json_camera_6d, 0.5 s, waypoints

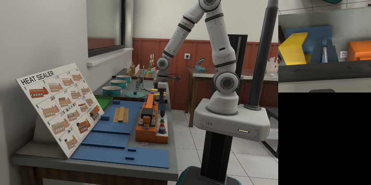R 128 52 1151, -3 96 26, -11 26 -96, 9. Base. Camera 1201, 3 -96 -27
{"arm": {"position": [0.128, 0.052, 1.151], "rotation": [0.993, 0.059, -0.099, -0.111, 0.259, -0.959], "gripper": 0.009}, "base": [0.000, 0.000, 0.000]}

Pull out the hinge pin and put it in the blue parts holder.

{"arm": {"position": [0.127, 0.078, 1.158], "rotation": [0.993, 0.064, -0.098, -0.112, 0.263, -0.958], "gripper": 0.000}, "base": [0.000, 0.000, 0.000]}
